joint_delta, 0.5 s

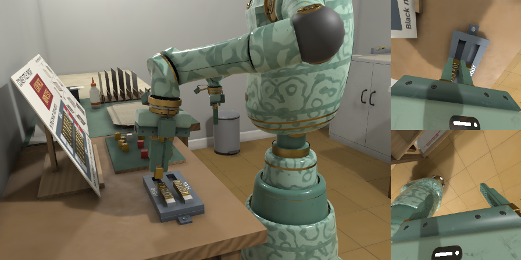R joints -28 53 6 112 74 -89 41, 250 -442 745, 0 1 -100, -1 -100 -1, 110. L joints 12 80 -22 115 90 -87 -13, 388 447 886, 16 6 -99, -92 -35 -17, 16. Torso joints 338. Base. Camera 270 1151 1181, 5 -95 -29, -100 -3 -5

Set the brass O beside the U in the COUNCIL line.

L490485492486474517489484 B500500500
